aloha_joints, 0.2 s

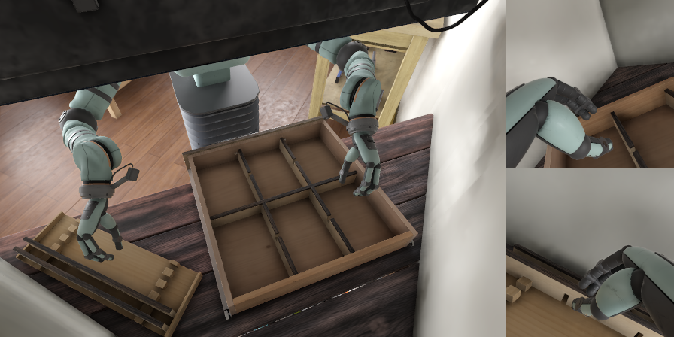R joints 44 52 -14 93 43 -80 98, 670 -372 915, 46 19 -87, 71 -66 23, 14, tips 12 26 105, 17 52 105, 3 53 106. L joints 72 46 -41 77 66 -59 71, 725 152 965, 25 -43 -87, -97 -11 -22, 36, tips 12 -15 105, 18 -64 105, 4 -64 105. Torso joints 189. Base. Camera 997 -155 1452, -62 19 -76, 33 94 -3
[1.252, 0.803, -0.707, 1.347, 1.155, -1.036, 1.238, 0.45, 0.012, -0.015, 0.105, 0.018, -0.064, 0.105, 0.004, -0.064, 0.105, 0.761, 0.901, -0.250, 1.628, 0.758, -1.391, 1.711, 0.17, 0.012, 0.026, 0.105, 0.017, 0.052, 0.105, 0.003, 0.053, 0.106, 0.189, 0.000, 0.000, 0.000]

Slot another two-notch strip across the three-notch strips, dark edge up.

[1.270, 0.783, -0.705, 1.300, 1.143, -1.012, 1.216, 0.44, 0.013, -0.015, 0.105, 0.018, -0.063, 0.106, 0.004, -0.064, 0.105, 0.748, 0.930, -0.218, 1.545, 0.757, -1.340, 1.680, 0.17, 0.012, 0.026, 0.105, 0.018, 0.052, 0.105, 0.003, 0.053, 0.106, 0.189, 0.000, 0.000, 0.000]
